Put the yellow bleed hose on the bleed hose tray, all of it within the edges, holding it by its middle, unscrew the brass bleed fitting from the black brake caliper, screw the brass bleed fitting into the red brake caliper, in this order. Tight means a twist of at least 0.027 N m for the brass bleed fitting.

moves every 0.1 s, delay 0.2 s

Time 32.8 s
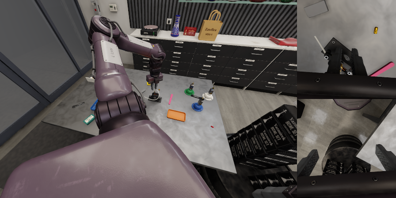C550 R567576231500600500462500592110e562491152 L512636391500600499598501519017e463529349 E568549

L499498499501552500500
L499498499500553499500
L499499498500553500500
L499499499500553500500
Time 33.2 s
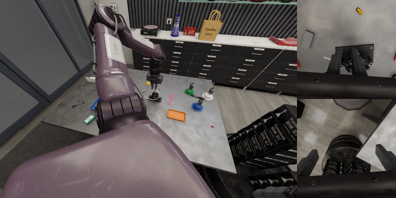C550 R567576231500600500462500592110e562491152 L513636391499600500587500450017e466524348 E568549

L499499499500553500500
L500499499500552499500
L499498499500552499500
L499498498500553500500
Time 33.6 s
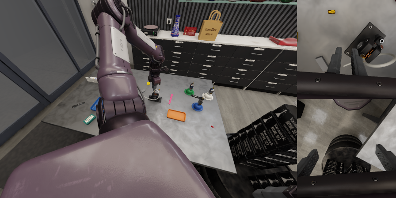C550 R567576231500600500462500592110e562491152 L513636391500600500513500401017e474517346 E568549

L499499498500553500500
L500499499500553500500
L500499499500553500500
L499499497500550500500
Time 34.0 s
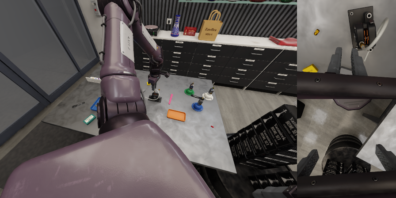C550 R567576231500600500462500592110e562491152 L513636391500600500436500423017e483511343 E568549

L499499490500538500500
L500499483500524500500
L501499480500514499500
L502499482500508499500e506493495
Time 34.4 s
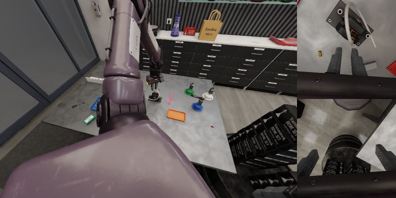C550 R567576231500600500462500592110e562491152 L513636387500600500404500471017e489508340 E568549

L502499489500504500500e506496497
hold
hold
L499499500500500500483
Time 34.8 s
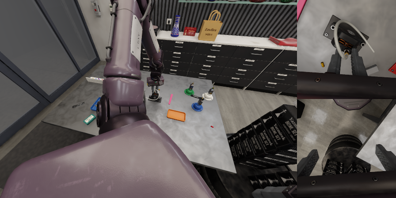C550 R567576231500600500462500592110e562491153 L514636383500600500402500479017e490506339 E568549

hold
hold
hold
hold
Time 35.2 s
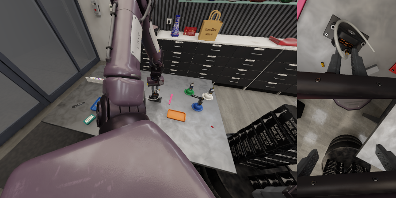C550 R567576231500600500462500592110e562491152 L513636383500600500402500479007e490506339 E568549

hold
L500499498500496500500
L500499498500477500500
L500499498500457500500
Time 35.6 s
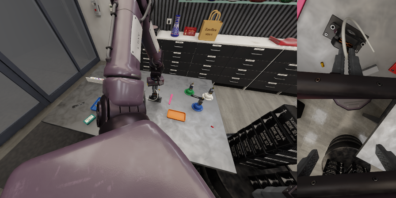C550 R567576231500600500462500592110e562491152 L513636383500600500403500477007e490506339 E568549

L500499498501449499500
L500499499501447499500
L500499499500447500500
L500499499500447500500
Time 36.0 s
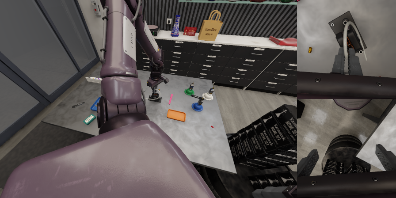C550 R567576231500600500462500592110e562491152 L513636383500600500434500425007e484508340 E568549

L500499499500447499500
L500499499500447499500
L500499499501447500500
L500499499501447500500
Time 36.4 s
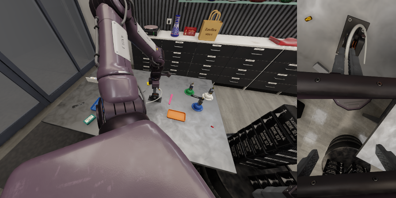C550 R567576231500600500462500592110e562491152 L513636383500600500520500402007e473514344 E568549

L500499499500447499500
L500499499500447499500
L500499500500447500500e490513504
L500499500500447500500
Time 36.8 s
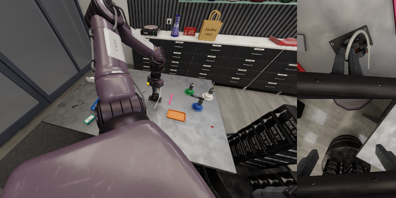C550 R567576231500600500462500592110e562491152 L513636383500600500585500447007e466521346 E568549

L500499500501447500500
L500499500501448500500
L500499500500447500500
L499499500500447500500
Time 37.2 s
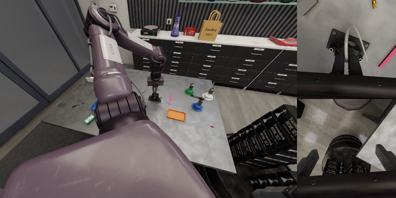C550 R567576231500600500462500592110e563491153 L514636383500600500597500526007e461527347 E568549

L499499500501447500500
L499499499501447500500
L499499499500447500500
L499499499500447500500
